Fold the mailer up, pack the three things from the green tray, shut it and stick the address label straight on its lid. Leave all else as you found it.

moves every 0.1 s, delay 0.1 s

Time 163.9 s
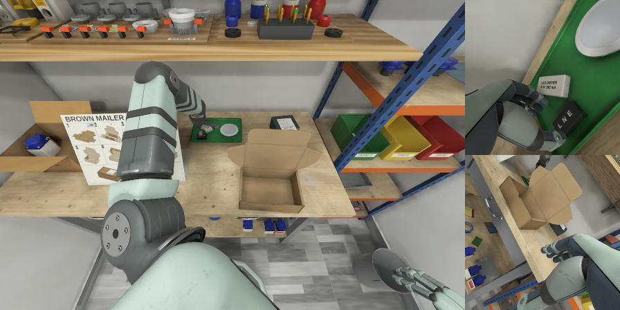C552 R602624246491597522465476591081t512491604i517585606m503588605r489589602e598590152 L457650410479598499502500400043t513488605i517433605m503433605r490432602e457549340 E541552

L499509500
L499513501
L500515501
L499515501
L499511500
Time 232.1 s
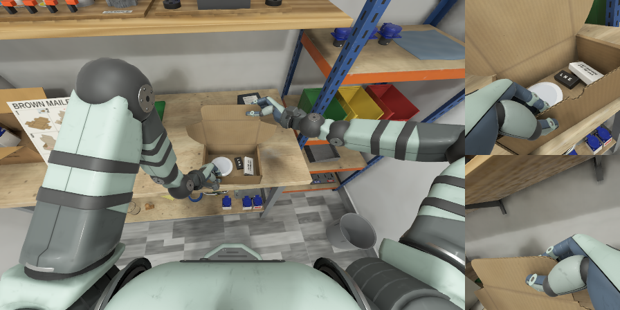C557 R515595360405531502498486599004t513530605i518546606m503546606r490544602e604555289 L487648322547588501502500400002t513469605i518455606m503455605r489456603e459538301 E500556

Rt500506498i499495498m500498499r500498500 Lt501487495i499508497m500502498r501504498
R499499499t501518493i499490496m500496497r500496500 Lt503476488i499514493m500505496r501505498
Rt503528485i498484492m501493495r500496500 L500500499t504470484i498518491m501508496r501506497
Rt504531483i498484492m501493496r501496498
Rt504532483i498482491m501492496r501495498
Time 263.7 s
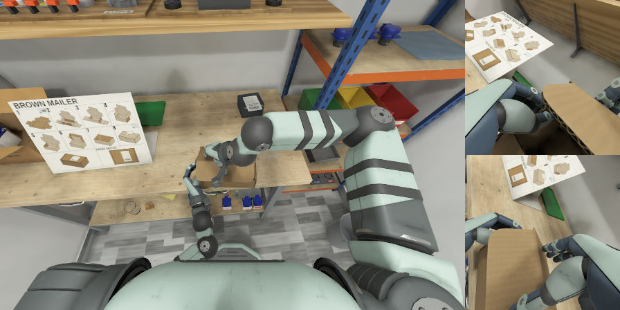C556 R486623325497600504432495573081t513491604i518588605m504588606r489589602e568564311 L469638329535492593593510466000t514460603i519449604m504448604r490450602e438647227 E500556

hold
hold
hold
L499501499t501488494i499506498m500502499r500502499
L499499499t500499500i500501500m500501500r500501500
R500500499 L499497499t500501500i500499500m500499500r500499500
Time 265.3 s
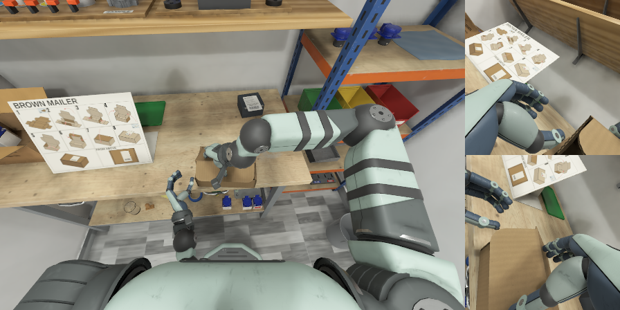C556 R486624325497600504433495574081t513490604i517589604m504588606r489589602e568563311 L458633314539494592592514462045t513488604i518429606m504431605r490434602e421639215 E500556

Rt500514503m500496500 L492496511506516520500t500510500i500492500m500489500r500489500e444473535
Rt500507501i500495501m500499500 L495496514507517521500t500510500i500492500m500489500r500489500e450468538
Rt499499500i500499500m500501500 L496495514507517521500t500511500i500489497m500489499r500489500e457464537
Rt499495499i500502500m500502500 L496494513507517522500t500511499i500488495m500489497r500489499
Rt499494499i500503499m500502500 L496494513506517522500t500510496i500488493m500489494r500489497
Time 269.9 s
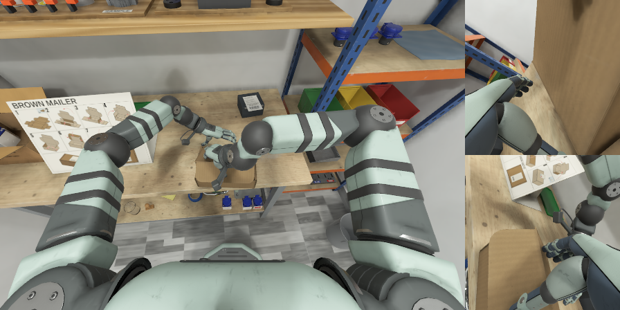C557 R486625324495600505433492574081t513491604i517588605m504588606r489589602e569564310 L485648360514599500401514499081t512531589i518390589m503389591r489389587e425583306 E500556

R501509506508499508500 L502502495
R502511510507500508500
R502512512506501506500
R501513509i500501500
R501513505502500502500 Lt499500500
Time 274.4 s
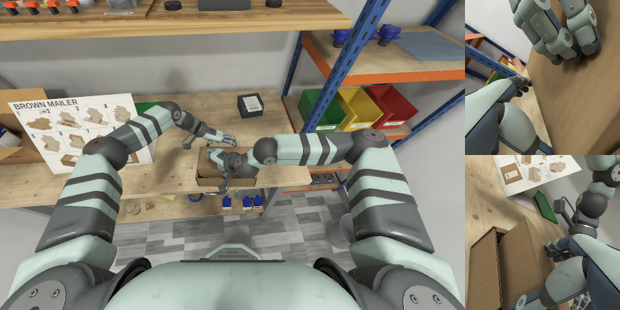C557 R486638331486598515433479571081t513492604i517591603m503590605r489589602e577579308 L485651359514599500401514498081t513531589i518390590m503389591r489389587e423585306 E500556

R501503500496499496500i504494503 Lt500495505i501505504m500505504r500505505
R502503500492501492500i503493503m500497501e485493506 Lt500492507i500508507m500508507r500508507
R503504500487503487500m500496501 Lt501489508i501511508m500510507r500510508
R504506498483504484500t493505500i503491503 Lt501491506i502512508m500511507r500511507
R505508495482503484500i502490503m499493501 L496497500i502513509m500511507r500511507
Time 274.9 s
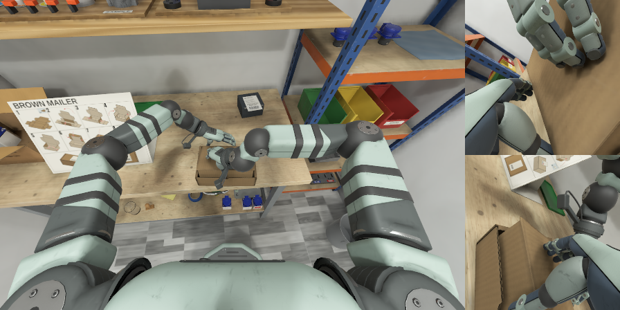C557 R486636331496600504435495575081t514492604i519591603m504593605r489589602e571575310 L485649359515599500401515498081t511523596i515397595m503399599r490398596e422585306 E500556

R505510491484501485500t493504499i500490503m499492501 L493492501t501495503i503512508m500511506r500511505
R505511489489500489500t496502500m499491502 L489483504t500495502i502512506m500511503r500511503
R504510489493500494500t503496500i498501500 L484476504501499499500t500494503i501511503m500511501r500511501
R504511490t505495500i498505498m501493502e492499501 L475472500501496498500t500493503i500511501m500511500r500510501
R504513492t505496500i498506498m502490503e493497501 L468472496500494496500t500493503i500509500m500511500r500510500
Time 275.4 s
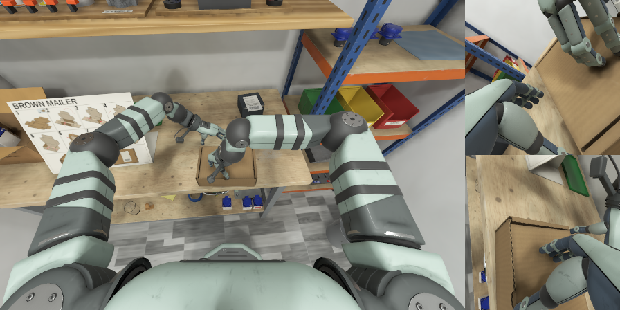C557 R487639326511598486438518576081t509494604i519584606m501593603r489589602e560570311 L479642360515599501401515497081t512514602i518416605m504417605r490416602e420581305 E500556

R503512494496499496500m502488504 L463473493500492494500t500492502i500509500m500511500r500510500e464500481
R503509495m503486504 L462475490500491494500t500491501i500509500m500511500r500511500
R503501496m503485504 L466480485501490494500t500492500i500510500m500511500r500511500
R505491497495499497500m504484504 L472484479501490494500t500492500i500511500m500505500r500505500
R514482501498496501500m503487503 L477489473501491494500t500491500i500506500m500505500r500505500
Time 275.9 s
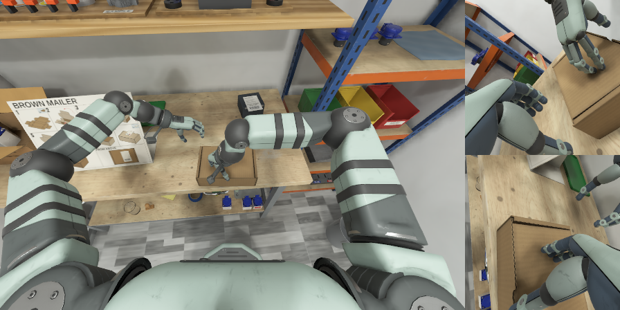C557 R488638326513598485437520575081t513491604i518586605m503586606r489589602e560566311 L460629355525597506405526480056t512501604i518431605m504434605r490433602e399580292 E500556

R524474506503493505500m501501500 L480491470502491495500t500490500i500505500r500504500
R540475509507488509500m499508499 L482492469502490495500t500489500
R551478512509484513500m499509498e581512472 L482492469502490494500t500495500
R555481513510483514500e581520461 L482493470501491495500t501485499i500509499m500505499
R552483514511484513500 L482494472501492495500t500498500i500500501m499500500
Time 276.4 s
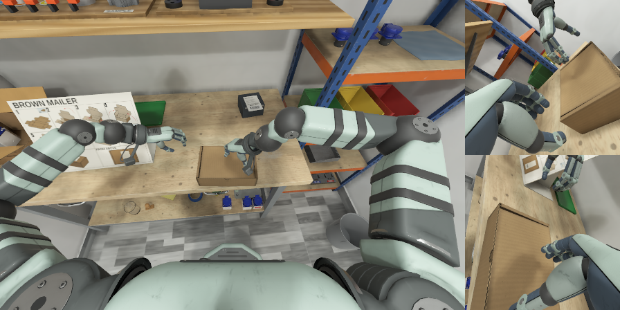C557 R507626332499600498421501562081t513491604i518586605m504587606r489589602e587565304 L448624340533593515414536464038t513488604i518438605m504437605r490437602e381582267 E500556

R540487511509487510500 L485495478501493496500i500499500m500499500
R526491507505491507500 L490498485501495497500t500502501i500496501m500498501
R512496504502496504500 L494499493i500498500
R504499502501499501500 Lt500499500
hold
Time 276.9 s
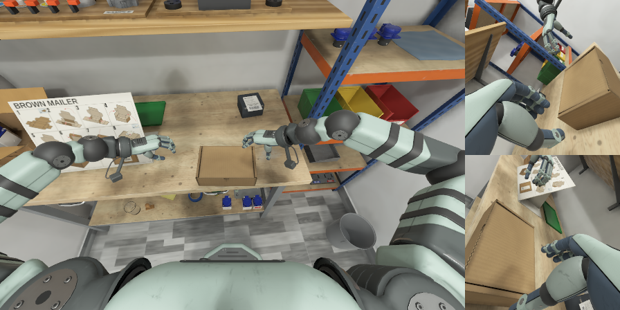C556 R522621337484598508413482546081t513491604i518586605m504588605r489589602e609571288 L442622332536591519420541457035t513484605i518438606m503437605r490437602e375578251 E500556

hold
hold
hold
R500500497
R500500497
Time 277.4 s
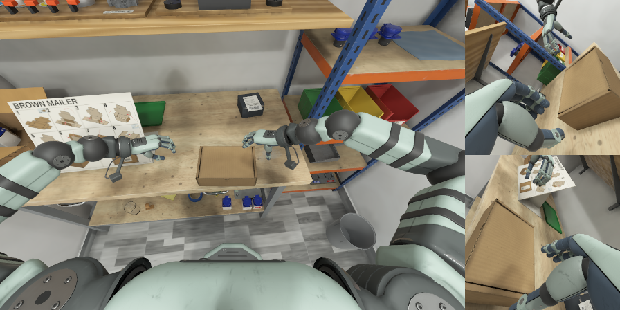C557 R522621337484598509413482546081t513491604i518586605m504588605r489589602e610571287 L442622332536591519420541457034t513484604i518437606m503437605r490437602e375578251 E500556

hold
R501499499
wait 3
Ri501503499r500493501
Rt500499500i502503499m500501500r500468497
Rm501501500r501448475
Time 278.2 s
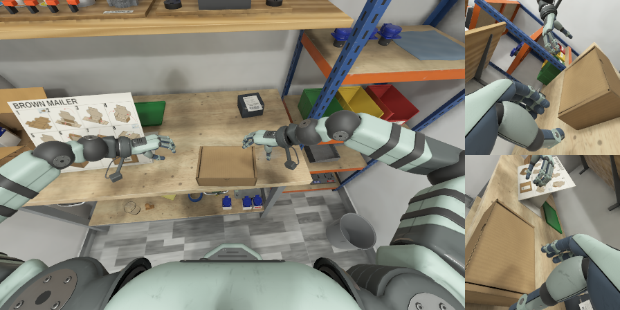C557 R522621337484598508413482546081t513491604i518587605m504588605r489584603e610571287 L442622332536591519419541457034t513484604i518437606m503437605r490437602e375578251 E500556

Rr502456458
Ri501502499r502478462
Rr501496478
hold
Rr500501496
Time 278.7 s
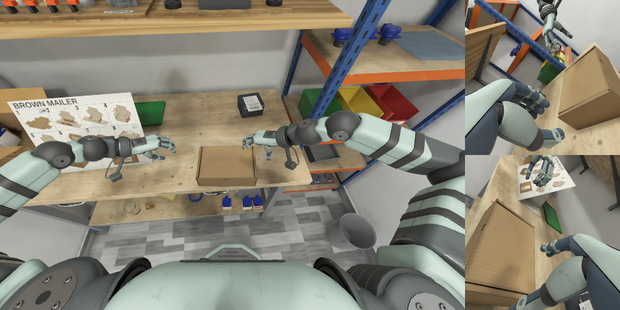C557 R522621337484598508413482546081t513490603i520586605m505589605r492533558e610571287 L442622332536591519419541457034t513484604i518437606m503437605r490437602e375578251 E500556

B504500503
Rr500500499 B514501510
B525502518
B532502524
B532502524
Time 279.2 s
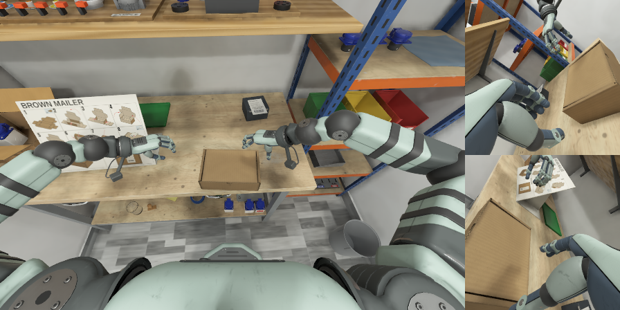C556 R522621338484598509413482546081t513490603i520586605m505589605r492534556e610571287 L442622333536591520419541457034t513484604i518437606m503437605r490437602e375578253 E500556

B524501517
R501498495
hold
hold
hold
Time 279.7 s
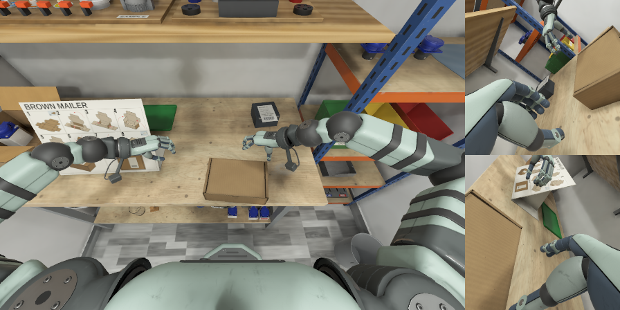C557 R522621335484598509413482546081t513490603i520586605m505589605r492534556e610571286 L443622330536591519419541457034t513484604i518437606m503437605r490437602e375577249 E500556

hold
hold
hold
hold
hold
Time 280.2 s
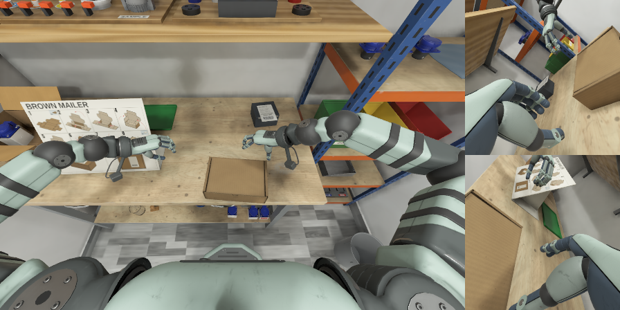C557 R522622336485598508413483546081t513490603i520586605m505589605r492534556e610571286 L443623331536591519420541457034t513484604i518437606m503437605r490437602e376578250 E500556

hold
R505501503502503503500t500505501i500501500m500498500
R510504510505506507500t500509501i500497500m500495500
R517507516509510511500t500511501i500493500m500491500
R523509520513514515500t500511500i500491500m500490500
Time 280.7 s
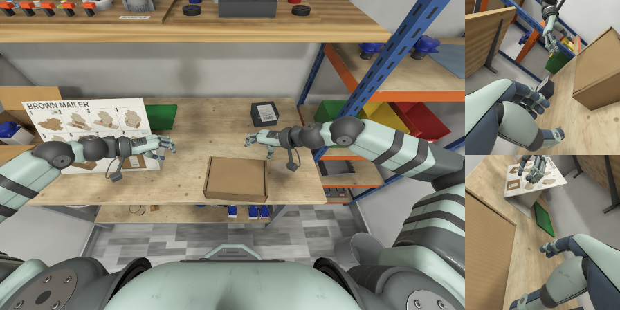C557 R525622340478596515418474551075t513497605i520583606m505586605r492534556e613573284 L443622332536591519420541457034t513484604i518437606m503437605r490437602e376578251 E500556

R526509522514516517500t500511500i500490499m501489500
R527509523514516518500t500511500i500490500m501489500
R526510524515517518500t500511500i500490500m500489500
R525511526515517517500t500511500i500490500m500489500
R525510526515517517500t500504500i500490500m500489500
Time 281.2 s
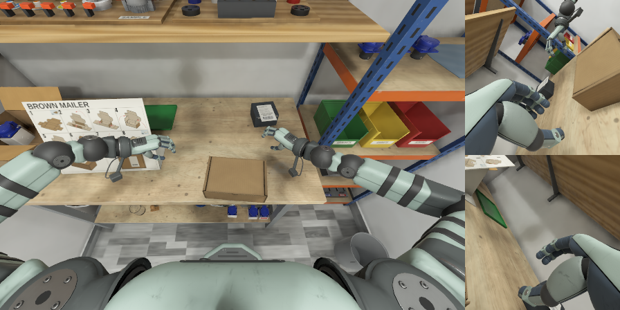C557 R539628354461578549449438560042t513513605i520567606m505568605r492534556e620585271 L442622332536591519419541457034t513484604i518437606m503437605r490437602e375578251 E500556

R525510525514517518500t500503500i500495500m500495500
R525511526514517517500t500503500i500496500m500496500
R522512526514515516500t500506499i500496499m500497499r500500499
R512513528510511511500t499500500i500499500m500499500r500500499e474536515
R502516531506507507500t500502500i500499500m500499500
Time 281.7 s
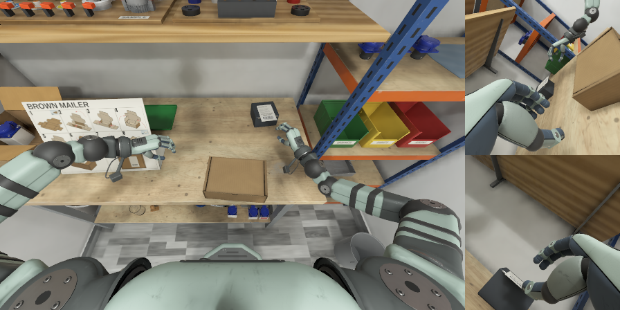C557 R552635369460550577487414549026t513520604i520558605m505559605r492534555e613601274 L442622332536591519419541457034t513484604i518437606m503437605r490437602e375578251 E500556

R495518533t500499500i500501500r500500501
R491518532501501501500r500500501
R492514525
R495509516
R498503507
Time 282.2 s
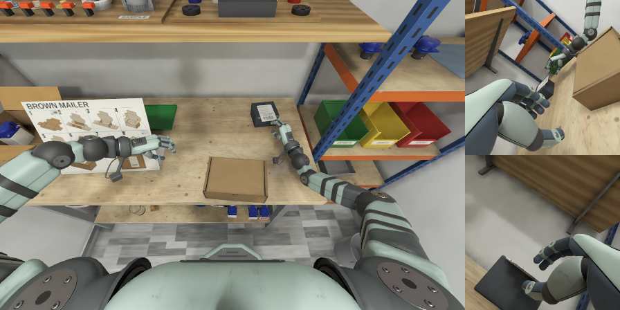C557 R549644385461545580493412547027t513520604i520559605m505559605r492534556e598613283 L442622332536591519419541457034t513484604i518437606m503437605r490437602e375578251 E500556

R500500501
hold
hold
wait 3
R501499500
hold
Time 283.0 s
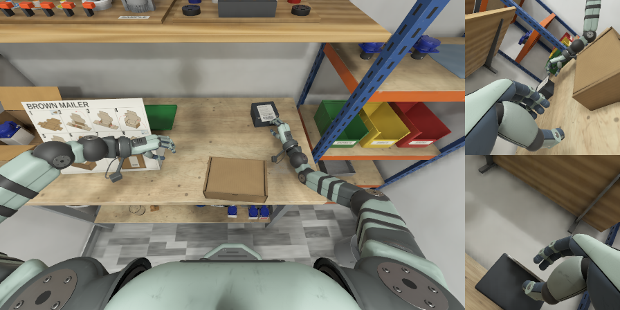C557 R549644387462546580493412547027t513519604i520559605m505559605r492534556e595614285 L442622332536591519419541457034t513484604i518437606m503437605r490437602e375578251 E500556

hold
hold
R500499502
R499499506
R499499512
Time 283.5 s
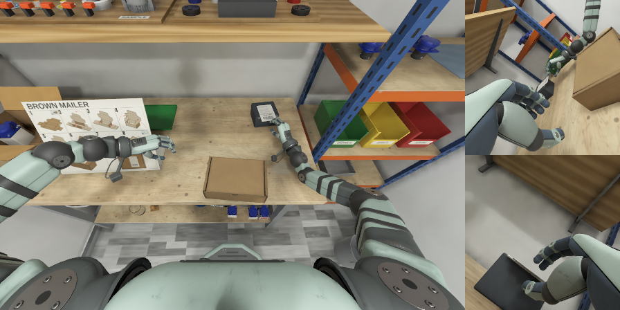C557 R549644388462546580493412547027t513519604i520559605m505559605r492534556e594614285 L442622332536591519419541457034t513484604i518437606m503437605r490437602e375578251 E500556

R499499517501500500500
R498499518
R498500517
R498499513
R499499507
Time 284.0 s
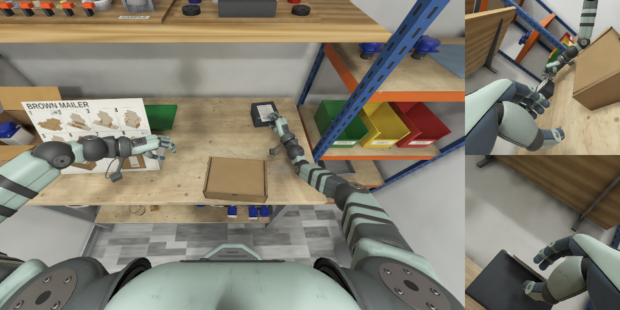C557 R547645397462545581493412546027t513519604i520559605m505559605r492534556e585615291 L442622332536591519419541457034t513484604i518437606m503437605r490437602e375578251 E500556

R501499503
hold
hold
R500499498
hold
Rt500501500i500499500m500499500 Lt500501500i500498500m500498500r500498500
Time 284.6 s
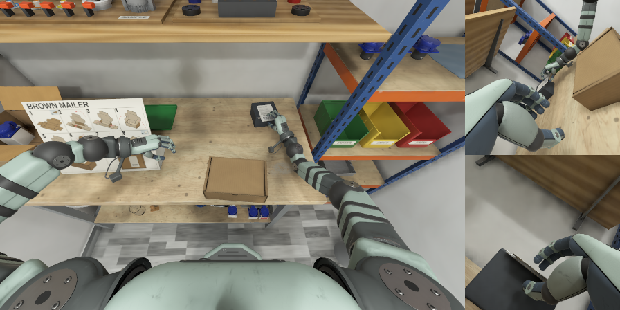C557 R547644399462545581493412546027t513519604i520559605m505559605r492534556e582616292 L442622331536591519419541457034t513484604i518437606m503437605r490437602e375578251 E500556

Rt500505500i500496500m500495500 Lt500502500m500497500r500497500
Lt500502500i500498500
Rt500504500i500496500m500495500 Lr500499500
Rt500504500i500496500m500495500
Ri500496500m500495500
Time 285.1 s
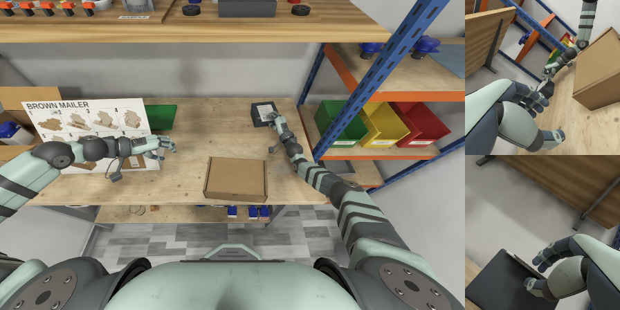C557 R547645399462545581493412546017t513524604i520554605m505553605r492534556e583616292 L442622331536591519419541457039t513486604i518435606m503435606r490434602e375578251 E500556

Rt500504500i500496500m500495500
Rt500504500i500496500m500495500
Rt500504500i500495500m500501500
Rt500504500i500495500m500501499
Rt500504500i500495500
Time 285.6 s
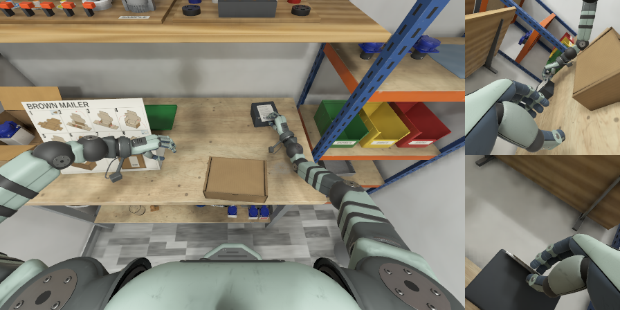C557 R547644399462545581493411546006t513530604i520548605m506550606r492534556e583616292 L442622332536591519419541457039t513486604i518435606m503435606r490434602e375578251 E500556

Rt500504500i500499500
Rt500504500i500500499
Ri500497499
Rt500503499i499495499m500498500r500500499
Rt500507497i498492498m499496499r500500497
Rt501509496m499496498
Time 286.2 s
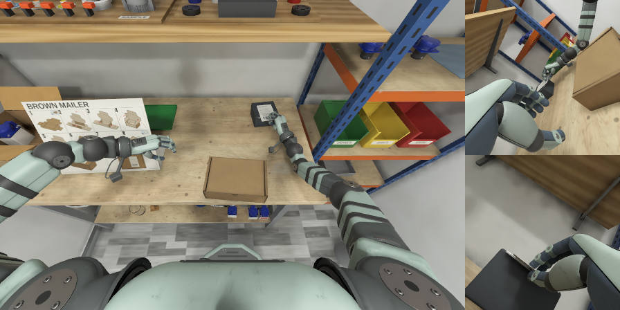C557 R547644399462545581493412546002t513534605i520547606m506550605r492534556e583616292 L442622332536591519419541457039t513486604i518435606m503435606r490434602e375578251 E500556

Rt501510496i498491497m500495498
Rm500495498r500500498
Rr500500498
Rr500500498
Rr500500498
Rr500500498
hold
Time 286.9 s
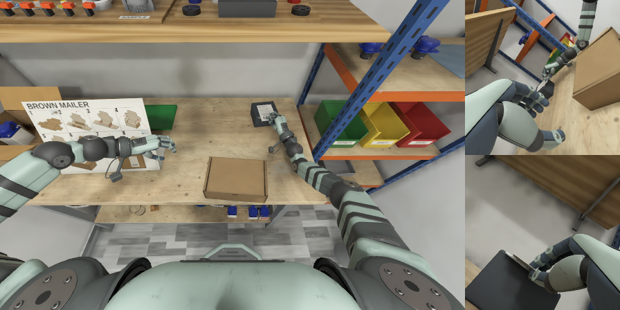C557 R547644399462545581493411546000t513536604i520546606m505548605r492534550e582616292 L442622332536591519420541457039t513486604i518435606m503435606r490434602e375578251 E500556

Rr500501498
hold
R501500498
R502498496 L503499502500501501500
R503496492r500501499 L506500505499501503500
R505492487 L511500508498502505500
R507487481 L514499509498503506500
